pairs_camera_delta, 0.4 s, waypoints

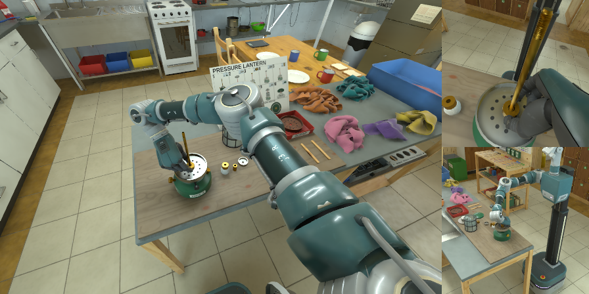R -112 65 615, 41 52 75, 26 72 -64, 11, tips 15 28 124, 16 64 126, 7 45 63, -10 43 56, -22 42 51. Base. Head -20 48. Camera 625, 0 -67 -74

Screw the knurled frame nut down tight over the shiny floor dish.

position x=+1 y=-2 z=+5 rotation rx=-0.2 ry=+36.8 rz=+42.0 grip=-11 thumb thumb_x=+3 thumb_y=+19 thumb_z=-6 index index_x=+2 index_y=-19 index_z=-6 middle middle_x=+0 middle_y=+0 middle_z=+1 ring ring_x=+0 ring_y=+0 ring_z=+0 little little_x=+0 little_y=+0 little_z=+0 | base forward=+0 left=+0 turn_left=+0.0
